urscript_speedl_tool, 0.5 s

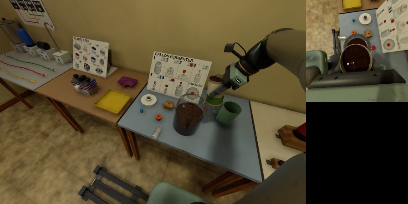R 257 326 389, -41 89 20, 43 0 90, 59. Base. Camera 649, 0 72 69, 100 0 0

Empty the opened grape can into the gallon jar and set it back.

speedl(in_tool([0.002, 0.000, 0.001, 0.00, 0.00, 0.00]), a=5)
rq_move(138)
set_base([0.000, 0.000, 0.000])
